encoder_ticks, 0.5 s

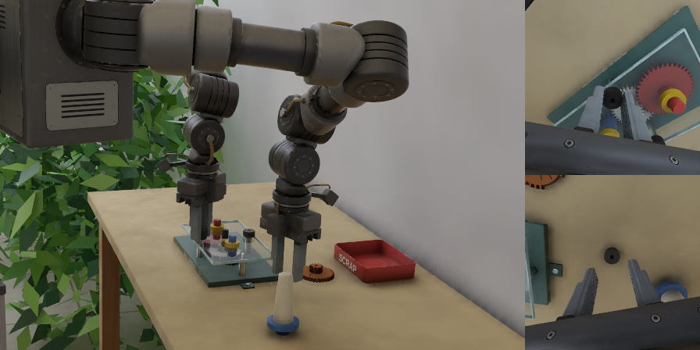R joints 87 30 -124 114 -58 -16 -19, 419 -229 65, 0 0 -100, 17 -99 0, 40. L joints 83 -1 -116 105 -67 -13 129, 382 24 66, 0 0 -100, 91 41 0, 23. Torso joints 843. Base. Camera -437 -1348 627, 56 79 -26, 82 -56 5
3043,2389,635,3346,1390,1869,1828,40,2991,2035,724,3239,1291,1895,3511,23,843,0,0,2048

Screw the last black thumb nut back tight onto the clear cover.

3042,2389,635,3345,1391,1869,1827,40,3049,1999,640,3246,1384,1932,2732,0,843,0,0,2048
